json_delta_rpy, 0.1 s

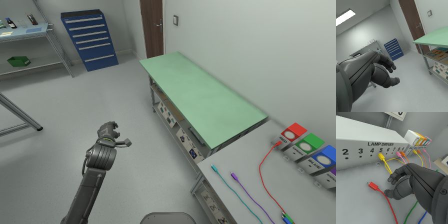R 60 -668 908, 22 -14 -97, -52 -86 0, 22, tips 13 22 105, 20 56 106, 5 57 105, -8 34 55, -18 32 50. L 462 235 1016, 52 -3 -85, -76 -48 -45, 21, tips 13 -22 105, 20 -57 105, 6 -56 105, -8 -34 55, -18 -33 50. Base. Head 0 48. Camera 129 -1 1512, 67 0 -74, 0 -100 0

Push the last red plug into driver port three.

{"right": {"position": {"x": 3.5, "y": -1.9, "z": -2.9}, "rotation": {"roll": 0.0, "pitch": 0.0, "yaw": -0.5}}}
